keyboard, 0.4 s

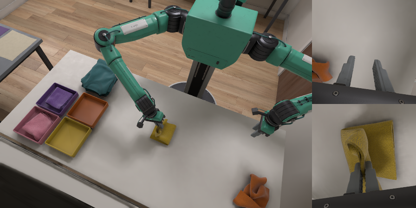R 66 977 421, 44 88 -20, -80 48 36, 6. L 530 856 348, -12 99 -4, 47 9 88, 34. Base. Camera 1049, 3 86 50, 100 -4 0

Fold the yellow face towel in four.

R> a6 f15 w3 k1 l2 x2
